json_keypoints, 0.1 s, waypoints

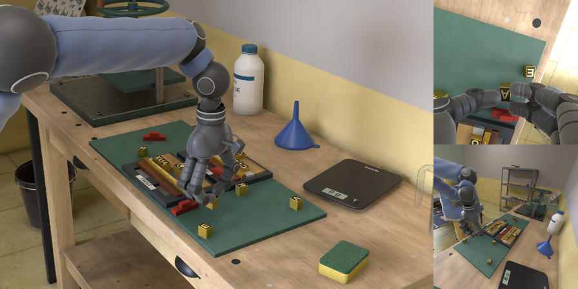R 383 -738 956, -1 -1 -100, -95 30 1, 11, tips 0 -18 159, 15 15 160, -15 15 161. Base. Camera -680 -1281 1626, 81 41 -42, 45 -89 1
{"arm": {"points": [384.0, -737.2, 1076.0, 397.7, -742.5, 955.9, 368.5, -733.2, 956.1], "thumb": [0.0, -18.3, 159.1], "index": [15.2, 14.8, 160.3], "middle": [-15.2, 14.7, 160.5]}, "base": [0.0, 0.0, 0.000]}

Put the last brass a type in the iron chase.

{"arm": {"points": [423.7, -690.9, 1089.8, 427.2, -699.1, 969.8, 415.5, -682.9, 970.0], "thumb": [0.0, -11.2, 154.9], "index": [15.2, 10.0, 157.5], "middle": [-15.2, 9.0, 157.5]}}
